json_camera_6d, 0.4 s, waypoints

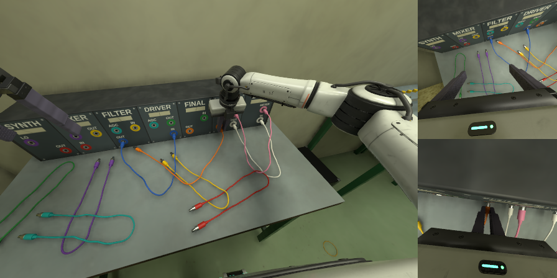R 57 -49 639, -7 50 87, 97 -16 17, 13. L -377 -17 312, -4 47 88, 99 -9 9, 128. Base. Head -8 45. Camera 469, 0 -71 -71
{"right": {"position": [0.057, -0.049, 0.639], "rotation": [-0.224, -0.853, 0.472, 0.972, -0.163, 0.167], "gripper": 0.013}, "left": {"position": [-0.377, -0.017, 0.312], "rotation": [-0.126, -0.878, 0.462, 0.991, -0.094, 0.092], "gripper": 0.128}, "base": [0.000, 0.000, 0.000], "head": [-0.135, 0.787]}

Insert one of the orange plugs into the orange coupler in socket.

{"right": {"position": [0.054, -0.060, 0.649], "rotation": [-0.221, -0.863, 0.455, 0.973, -0.161, 0.167], "gripper": 0.000}, "left": {"position": [-0.377, -0.017, 0.313], "rotation": [-0.126, -0.877, 0.463, 0.991, -0.094, 0.091], "gripper": 0.128}, "base": [0.000, 0.000, 0.000], "head": [-0.135, 0.787]}
